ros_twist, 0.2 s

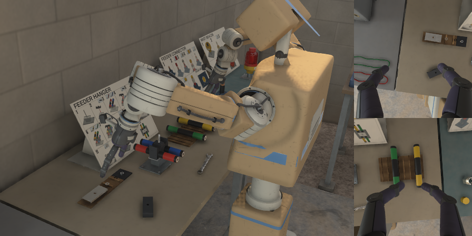R 411 -399 190, 34 -4 -94, -12 -99 0, 35, tips 0 -26 146, 0 25 146. L 389 364 245, 34 6 -94, 17 -99 0, 105, tips 0 61 146, 0 -60 147. Base. Camera -251 1210 894, 41 -81 -43, -88 -47 4

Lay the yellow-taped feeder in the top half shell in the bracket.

right_twist: {linear: {x: 0.078, y: -0.082, z: -0.182}, angular: {x: 0.03, y: -0.01, z: 0.21}}
right_gripper: {position: 0.034}
right_thumb: {thumb_x: 0.000, thumb_y: 0.000, thumb_z: 0.000}
right_index: {index_x: 0.000, index_y: 0.000, index_z: 0.000}
left_twist: {linear: {x: 0.000, y: 0.000, z: 0.000}, angular: {x: 0.00, y: 0.00, z: 0.00}}
left_gripper: {position: 0.105}
left_thumb: {thumb_x: 0.000, thumb_y: 0.000, thumb_z: 0.000}
left_index: {index_x: 0.000, index_y: 0.000, index_z: 0.000}
cmd_vel: {linear: {x: 0.000, y: 0.000}, angular: {z: 0.00}}
